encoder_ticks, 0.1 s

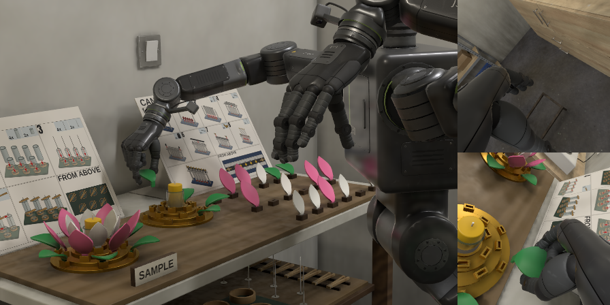R joints 103 70 -116 80 128 -50 -54, 498 -410 95, 1 3 -100, 68 73 3, 15, tips 15 26 124, 15 67 125, 7 44 65, -10 42 58, -22 41 52. L joints 66 119 -28 137 97 -86 56, 243 423 317, 0 0 -100, -87 -50 0, 96, tips 15 12 123, 21 -106 124, 4 -106 125, -13 -107 122, -28 -104 102. Torso joints 317. Base. Camera 436 1410 504, -8 -98 -19, -100 8 -3
3224,2848,731,2962,3507,1482,1437,15,15,26,124,15,67,125,7,44,65,-10,42,58,-22,41,52,2801,3403,1725,3606,3146,1073,2691,96,15,12,123,21,-106,124,4,-106,125,-13,-107,122,-28,-104,102,317,0,0,2048

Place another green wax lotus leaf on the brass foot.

3176,2840,740,2951,3524,1519,1402,0,16,32,123,16,61,124,7,44,65,-10,42,57,-21,40,53,2801,3403,1725,3606,3146,1073,2691,96,15,12,123,21,-106,124,4,-106,125,-13,-107,122,-28,-104,102,317,0,0,2048
